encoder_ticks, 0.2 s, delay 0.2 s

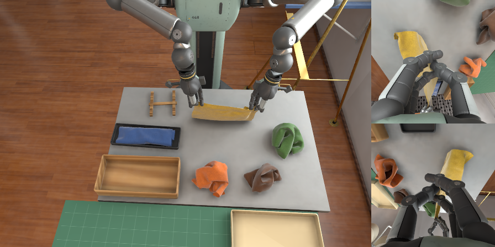R joints 124 19 -114 90 -62 28 -16, 594 -39 972, 13 20 -97, -99 -1 -13, 0, tips 0 4 142, 23 -6 143, 0 16 150, -23 -3 143. L joints 126 40 -122 98 -64 25 -32, 591 210 949, 14 -20 -97, 99 0 14, 0, tips 0 1 143, 23 8 142, 0 -12 150, -23 7 143. Torso joints 608. Base. Camera 1269 -16 1870, -54 -6 -84, -5 100 -4
3455,2264,746,3073,1339,2368,1867,0,0,4,142,23,-6,143,0,16,150,-23,-3,143,3485,2507,661,3164,1322,2335,1687,0,0,1,143,23,8,142,0,-12,150,-23,7,143,608,0,0,2048

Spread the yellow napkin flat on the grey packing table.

3403,2215,710,2973,1360,2362,1818,0,0,14,136,23,-6,143,0,-2,143,-23,-4,142,3422,2457,645,3070,1355,2318,1653,0,0,-11,136,23,9,143,0,7,143,-23,8,143,608,0,0,2048
